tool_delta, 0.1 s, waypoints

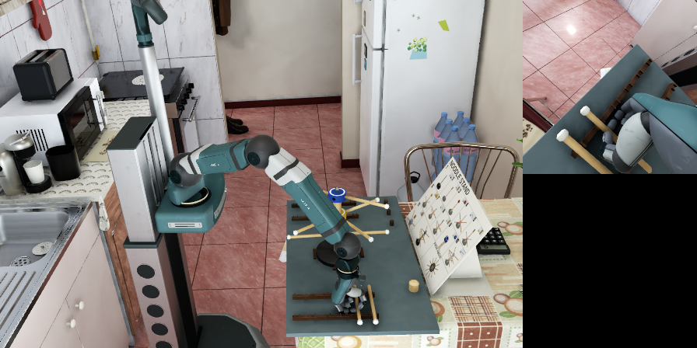R 203 1166 1179, 60 80 -3, -80 60 4, 0, tips 18 35 105, 19 55 107, 7 43 74. Base. Camera 1192, -4 50 87, 100 8 0

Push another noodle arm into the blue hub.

R498480481500500500500t503522487i505480486m500500496 B500500500
